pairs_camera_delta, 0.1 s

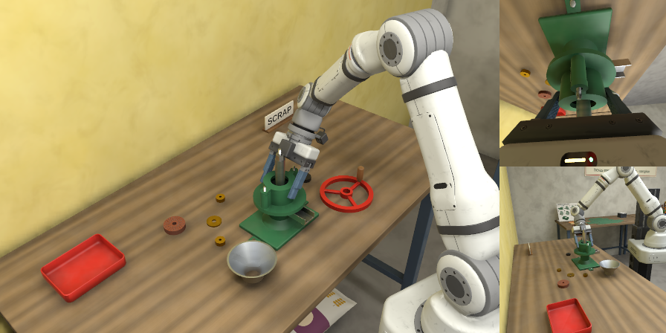R 70 47 1206, -38 91 17, 71 40 -58, 80. Base. Camera 1709, -3 -80 -60

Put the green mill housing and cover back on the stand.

position x=-1 y=+1 z=+0 rotation rx=-0.1 ry=+0.2 rz=-0.3 grip=+15 | base forward=+0 left=+0 turn_left=+0.0
